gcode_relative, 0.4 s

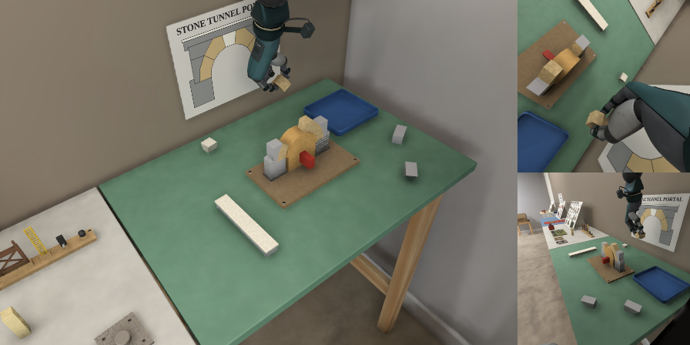R 554 -461 150, -28 -55 -79, 63 51 -58, 12, tips 15 26 124, 16 62 126, 7 44 68. Base. Camera 360 356 655, 22 -69 -69, -97 -25 -5

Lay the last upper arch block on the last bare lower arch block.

G91 G1 X-14.0 Y42.0 Z9.0 A11.8 B10.0 C29.9 S0.0
